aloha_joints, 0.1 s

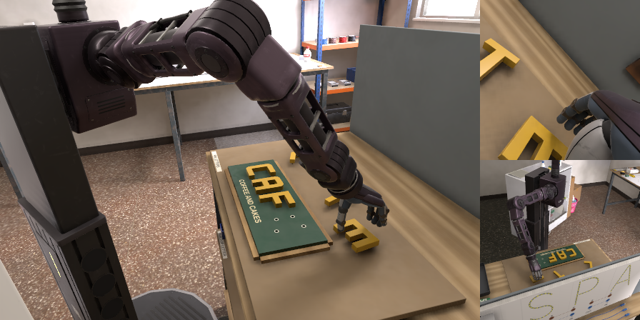R joints 32 105 -90 93 -7 -5 120, 267 -587 915, 0 1 -100, 88 -48 -1, 64, tips 13 1 105, 18 78 105, 3 78 105, -11 78 102, -23 76 91. Torso joints 749. Base. Camera -273 -765 1341, 66 61 -45, 65 -75 -7
[0.566, 1.834, -1.566, 1.623, -0.114, -0.079, 2.100, 0.79, 0.013, 0.001, 0.105, 0.018, 0.078, 0.105, 0.003, 0.078, 0.105, -0.011, 0.078, 0.102, -0.023, 0.076, 0.091, 0.749, 0.000, 0.000, 0.000]

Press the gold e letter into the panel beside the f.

[0.588, 1.819, -1.589, 1.603, -0.115, -0.082, 2.105, 0.79, 0.013, 0.001, 0.105, 0.018, 0.077, 0.106, 0.004, 0.078, 0.106, -0.011, 0.078, 0.103, -0.023, 0.080, 0.090, 0.749, 0.000, 0.000, 0.000]
